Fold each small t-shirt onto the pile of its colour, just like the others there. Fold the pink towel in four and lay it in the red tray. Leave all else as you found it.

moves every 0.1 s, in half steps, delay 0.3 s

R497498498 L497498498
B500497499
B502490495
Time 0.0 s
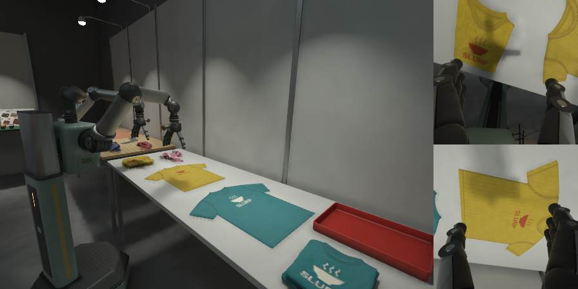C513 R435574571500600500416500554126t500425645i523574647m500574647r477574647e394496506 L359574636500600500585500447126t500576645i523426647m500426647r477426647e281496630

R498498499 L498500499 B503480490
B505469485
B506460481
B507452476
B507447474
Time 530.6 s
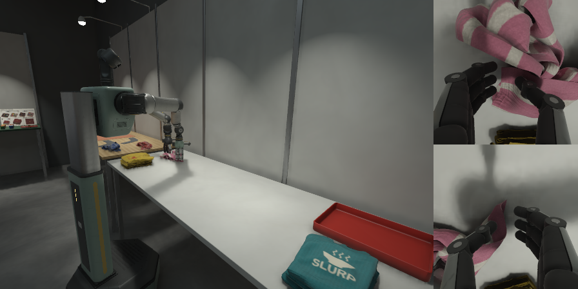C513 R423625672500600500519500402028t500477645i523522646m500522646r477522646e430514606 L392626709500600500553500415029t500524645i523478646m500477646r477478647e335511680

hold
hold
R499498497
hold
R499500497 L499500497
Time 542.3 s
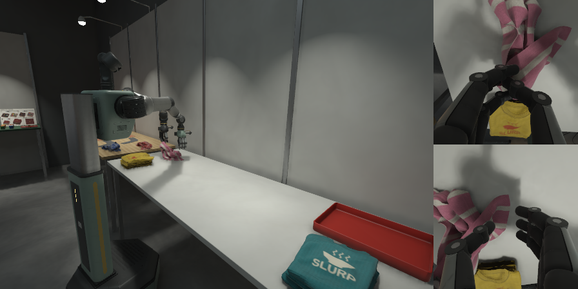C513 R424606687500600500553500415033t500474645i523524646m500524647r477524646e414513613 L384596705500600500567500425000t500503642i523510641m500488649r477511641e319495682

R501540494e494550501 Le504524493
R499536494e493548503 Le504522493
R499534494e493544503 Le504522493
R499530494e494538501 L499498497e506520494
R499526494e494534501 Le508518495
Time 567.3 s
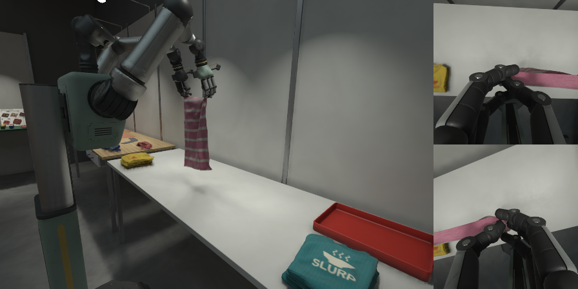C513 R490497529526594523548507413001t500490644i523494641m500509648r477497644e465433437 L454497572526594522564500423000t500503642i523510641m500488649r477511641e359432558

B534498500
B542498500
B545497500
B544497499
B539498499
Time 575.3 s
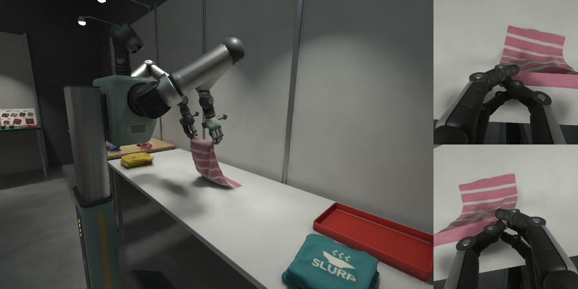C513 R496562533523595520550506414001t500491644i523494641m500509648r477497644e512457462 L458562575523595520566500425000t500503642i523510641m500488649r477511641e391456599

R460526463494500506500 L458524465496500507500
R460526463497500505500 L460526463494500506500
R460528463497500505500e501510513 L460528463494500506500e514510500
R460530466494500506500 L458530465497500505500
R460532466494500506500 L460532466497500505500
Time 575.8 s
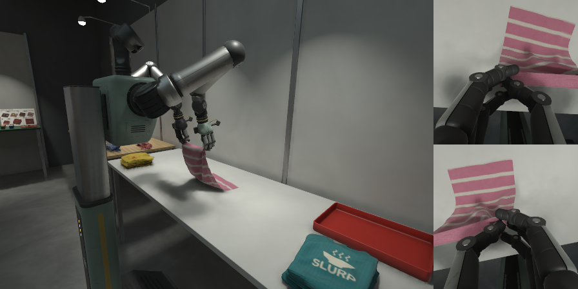C513 R486569524518597516550505413001t500491644i523494641m500509648r477497644e513460464 L448569566518597516566500425000t500503642i523510641m500488649r477511641e393459600

R464532468497500505500 L464532468495500504500
R473524476498500503500 L471526475495500504500
R480516483496500502500 L480518483
R489508491 L489508491499500502500
R496502495 L495500497
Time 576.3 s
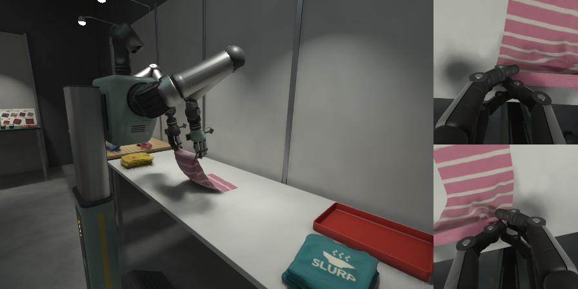C513 R476577516514598513550504413001t500491644i523494641m500509648r477497644e513464469 L439577558514598512566500425000t500503642i523510641m500488649r477511641e398463600

hold
hold
hold
hold
L499500502
hold
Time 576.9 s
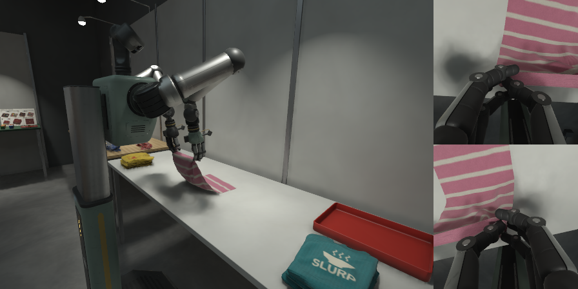C513 R475578515513598511550503413001t500491644i523494641m500509648r477497644e513464470 L437578557513598511566500425000t500503642i523510641m500488649r477511641e399463600

hold
L498498499
hold
R499504497502500497500 L502504501502502497500
R499512497504502493500 L505512503504504493500
R498520499507506488500 L507520507507508488500
R500526500511508483500 L514524511511510486500
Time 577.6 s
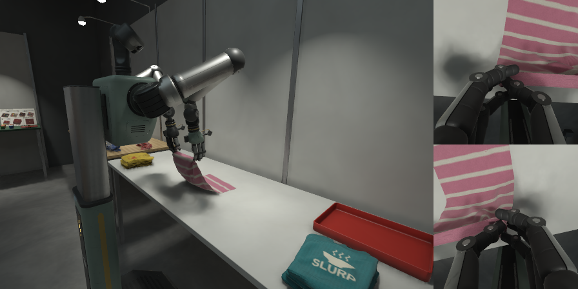C513 R475579515514598512549504413001t500491644i523494641m500509648r477497644e513465470 L438579557514598512566500425000t500503642i523510641m500488649r477511641e399464600

R502522501510506485500 L518522516511508486500
R505514503506504490500 L522516518507504488500e508514503
R511508505504502493500 L526508519504502493500
R518506509503500495500e502504501 L531506519503500495500
R523506512503500495500e506504494 L531504519503500495500
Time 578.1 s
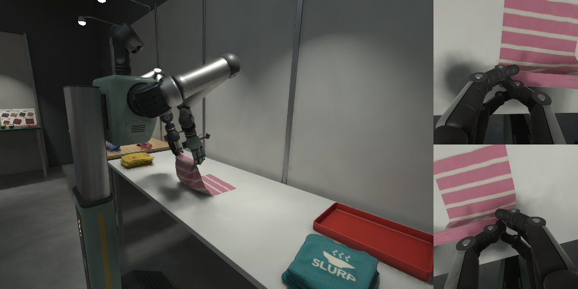C513 R477585516526595518545504411001t500491644i523494641m500509648r477496644e510468482 L443585562526595518561498421000t500502642i523510641m500488649r477511641e403468600

R525504516e508506491 L532504520
R524504518502500497500 L531504522502500497500
R526506519503500495500 L531506522503500495500
R524510518 L528510520
R523512517501500503500 L527512517500500500500
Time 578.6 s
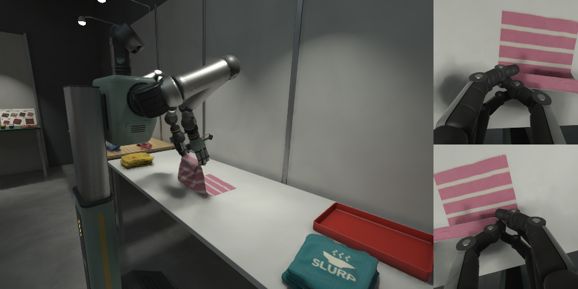C513 R483586520530593520545505411001t500491644i523494641m500509648r477496644e511469481 L452586567529593520561498420000t500502642i523510641m500488649r477511641e403471602

R522514514 L527514517498500503500
R525518513498500503500 L527518517498500503500
R524522518498500503500 L525522516498500503500
R524524518498500503500e524544480 L525522516498500503500
R523524517498500503500e525548478 L523524517
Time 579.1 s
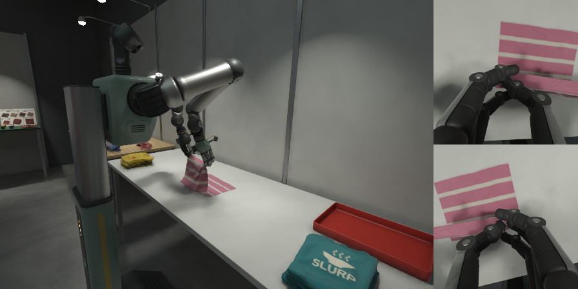C513 R490590524529594520545505411001t500491644i523494641m500509648r477496644e515473478 L460590573529594520561498420000t500502642i523510641m500488649r477511641e403475603

R524524515498500503500e515534488 L524524515499500502500e501542513
R524524515498498503500 L524524515496500502500e503546511
R523524517498500503500 L522524518495500504500e503532507
R521524515497500505500 L523524517497500505500
R521524515497500505500 L524524515497500505500
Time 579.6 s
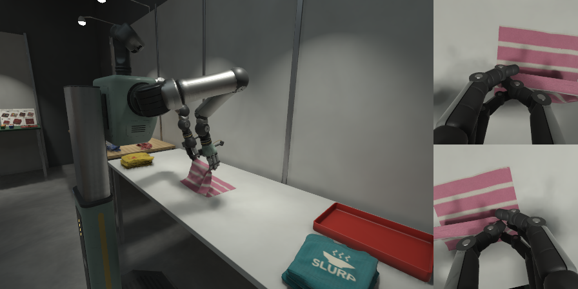C513 R497597529526595518545504411001t500491644i523494641m500509648r477496644e519482474 L467597577526595518561498421000t500502642i523510641m500488649r477511641e405484605

R524524515497500505500e509526494 L524524515497500505500
R524524515497500505500e512538489 L522524514497500505500
R521524515497500505500e509538494 L522524514497500505500e514530497
R521526515497500505500 L522526514497500505500e509542501
R518520513497500505500 L518522513498500503500e507534500
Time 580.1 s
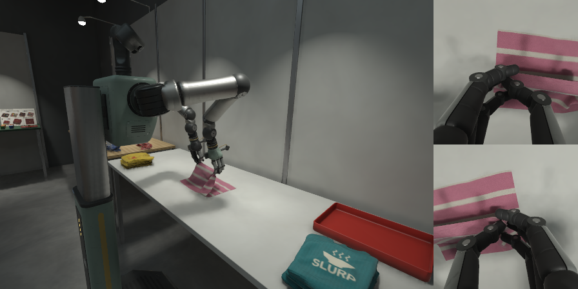C513 R504605534520597514545503411001t500491644i523494641m500509648r477496644e521490473 L474605582520597514561499420000t500502642i523510641m500488649r477511641e409489604

R511516509498500503500 L513516510e509522496
R507508504 L507508504499500502500
hold
hold
hold
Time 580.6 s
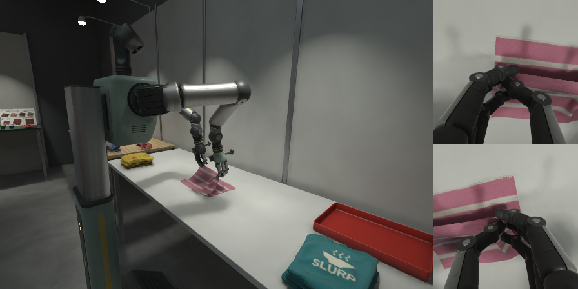C513 R508610537517598512545503411001t500491644i523494641m500509648r477496644e521494474 L478610585517598512561499420000t500502642i523510641m500488649r477511641e411496603

L497498501
hold
hold
hold
hold
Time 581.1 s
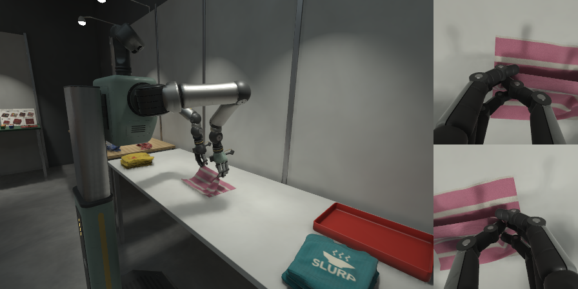C513 R508610537517598512545503411001t500491644i523494641m500509648r477496644e521494474 L478610585517598512561499420000t500502642i523510641m500488649r477511641e411496603

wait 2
R501502503499500502500 L502502501
R506508506 L507506504
R510512506499500502500 L510512506499500502500
R514516508498500503500 L513516510496500502500
R514518511 L514518511
R516518512499500502500e500524504 L514518511498500503500
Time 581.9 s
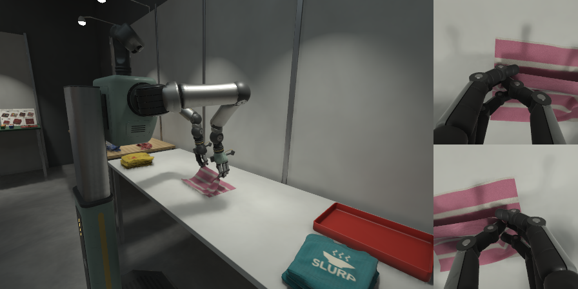C513 R510612538516598511545503411001t500491644i523494641m500509648r477496644e521496475 L479612586516598512561499420000t500502642i523510641m500488649r477511641e412498603

R515516510498500503500e501532503 L513518510
R515516510e501532503 L514516508499500502500
R515518510498500503500 L515516510499500502500
R515518510498500503500 L514518508498500503500
R514518511498502503500 L513518510
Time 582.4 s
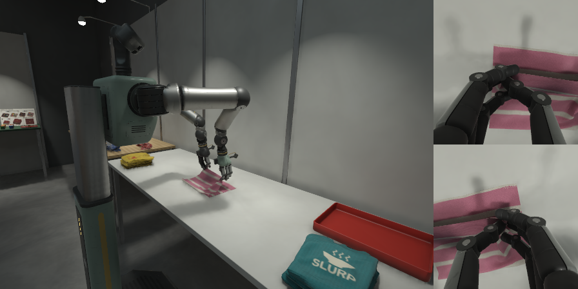C513 R514617541513599509545502411001t500491644i523494641m500509648r477496644e521502476 L484617589514599509561499420000t500502642i523510641m500488649r477511641e416502600

R514518511498500503500 L513518510498500503500
R514518511498500503500 L514518508497500505500
R515516510498500503500 L513518510497500505500
R514516508497500505500 L514518508497500505500
R514518508497500505500 L511518509498500503500
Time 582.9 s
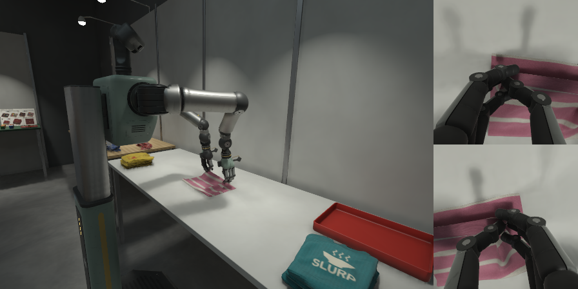C513 R519623544510599507545502411001t500491644i523494641m500509648r477496644e519506479 L488623592510599507561499420000t500502642i523510641m500488649r477511641e420506596

R511514509498500503500 L510512506498500503500
R507508507499500502500 L505508503
R502504501 L502502501
hold
R498498499500500500500
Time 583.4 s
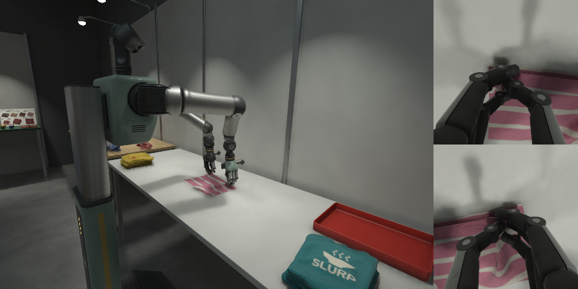C513 R523627547506600504545501410001t500491644i523494641m500510648r477496644e517510483 L491627594506600504561500420000t500502642i523510641m500488649r477511641e425511591

hold
hold
R499498497i500499500r500495497 L497500501r500499501
Rt500510494i500508502m500491495r500503500 L497500501497498501500t500495496i500491503m500512494r500490503
R500498496t500493500i500520504m500506498r500514502 L494500501t500513502i500474506m500496497r500474506
R501498494499500502500t500481501i500525504m500512498r500528502 L494498501t500523504i500470505m500488498r500471505
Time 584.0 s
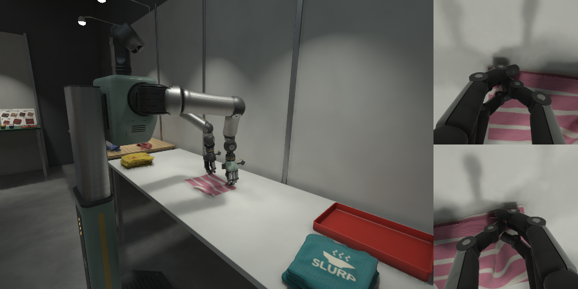C513 R523627547506600504545501410001t500491644i523494641m500510648r477496644e517510483 L491627594506600505561500420000t500502642i523510641m500488649r477511641e425511591

R501498494t500478502i500526503m500516499r500524502 L494498501t500527504m500485498r500471503
R501498494t500483501m500515500r500517501 L496498502499500502500i500484501m500487500r500478501
R501498494t500492501i500511501r500509501 L496500502t500511500i500489500r500488500
R501498494i500505500r500505500 L496500502r500495500e502512497
R500500496497500501500i500502500m500501500 L495498504m500499500e497514501
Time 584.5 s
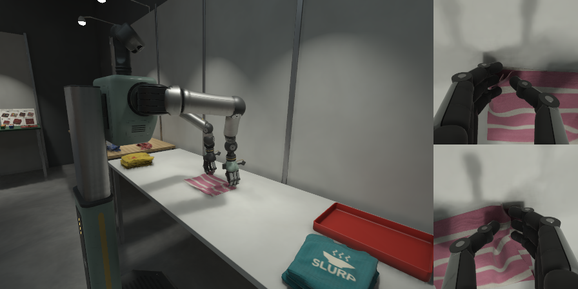C513 R523627546505600504545501410033t500473645i523523646m500524646r477523646e518510482 L491627595505600503561499421033t500525645i523479647m500475646r477477647e425512591

R500500496 L493498503499500502500e499516497
R500498496
L496500500
L497498501
hold
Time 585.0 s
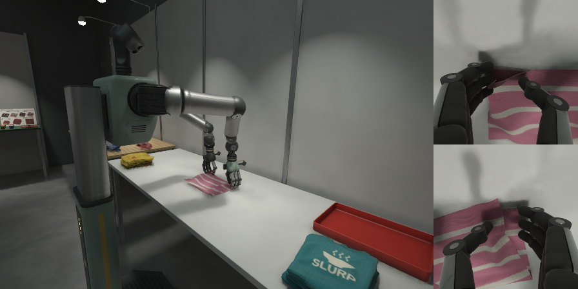C513 R524628545504600502545500410041t500470645i523528647m500528646r477528646e518510482 L490628596504600502561499421040t500530645i523472646m500472647r477472646e424514592

hold
hold
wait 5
R504492490 L493490503
R509482482502500501500 L489482510
R513472475 L485470517
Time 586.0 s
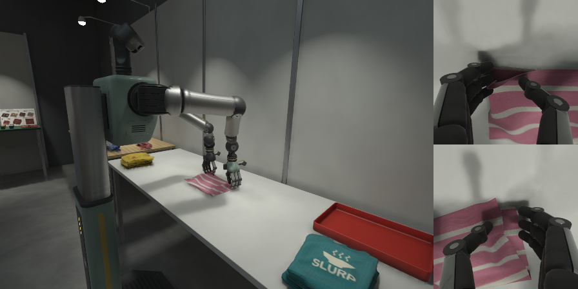C513 R524628544504600502545500410041t500470645i523528647m500528646r477528646e518510482 L490628596504600502561499421040t500530645i523472646m500472647r477472646e424514592

R514464474 L480464521502502501500
R513458475 L478458524
R512458477 L476456523
R510456480 L478456524
R508454479 L478456524
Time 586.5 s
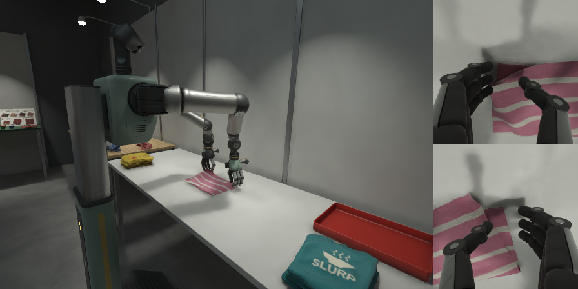C513 R528621539504600503545501410041t500470645i523528647m500528646r477528646e521504475 L487621600504600503561500420040t500530645i523472646m500472647r477472647e420508597

R507454481 L479454522
R507454485 L477454521
R503450488 L476452523
R502450489 L478452524
R500458493 L481460519
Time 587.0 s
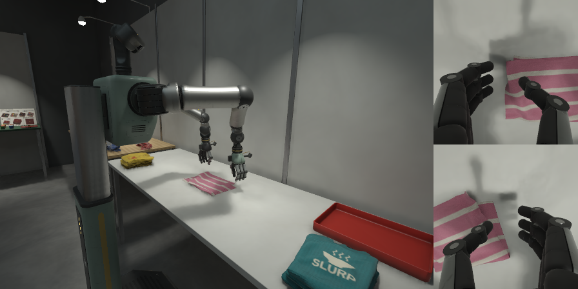C513 R531608534504600503545501410041t500470645i523528647m500528646r477528646e524497467 L481608607504600503561500420040t500530645i523472646m500472647r477472647e412499603

R499470497 L485470512
R498484499 L491484506
L496494502
hold
R498498499
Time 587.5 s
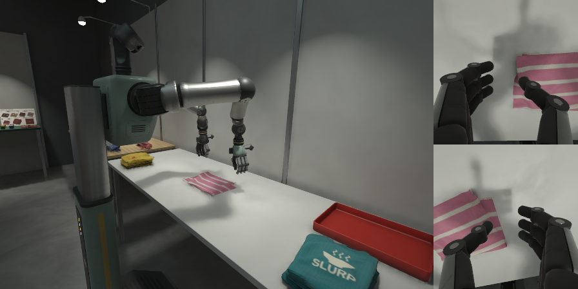C513 R532599532504600503544501410041t500470645i523528647m500528646r477528646e524492464 L477599612504600503561500420040t500530645i523472646m500472647r477472647e407493605

Rt500503499i500498500r500499500 Lt500499500i500501500m500502500r500502500
R498500503500506500500t500506499i500495500m500496500r500495500 L498500496t500495500i500505500m500505500r500505500
R496502510500514500500t500505500 L500502496500498500500
R495506516500522500500t500504500i500496500m500496500r500495500 L501506494i500505500m500505500r500505500
R494508520499526502500t500501500i500499500m500501500r500499500 L501508494500498500500t500496500i500505500m500505500r500505500
